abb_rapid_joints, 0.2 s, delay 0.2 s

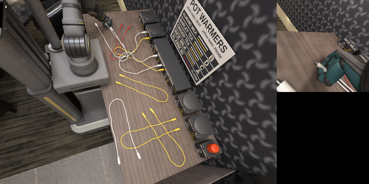R joints -80 42 -11 112 -87 21 142, 278 406 818, -2 10 -100, 96 27 0, 2, tips 15 28 90, 16 48 91, 5 37 57. Torso joints 570. Base. Camera 108 -474 1591, 26 34 -90, 94 -31 16
MoveAbsJ [-80.3,41.8,-11.0,112.1,-86.5,20.9,141.7], vmax, fine, tool0;
g_MoveTo 1.8;
Set_thumb [15.0,27.7,89.7];
Set_index [15.7,47.7,91.1];
Set_middle [5.3,36.5,56.8];
Set_torso [570.5];
Set_base [0.0,0.0,0.0];

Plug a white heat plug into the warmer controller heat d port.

MoveAbsJ [-80.0,40.3,-10.7,112.7,-85.1,21.2,139.8], vmax, fine, tool0;
g_MoveTo 0.0;
Set_thumb [16.4,41.8,82.3];
Set_index [18.3,34.0,82.9];
Set_middle [5.3,37.0,54.0];
Set_base [0.1,0.0,0.0];
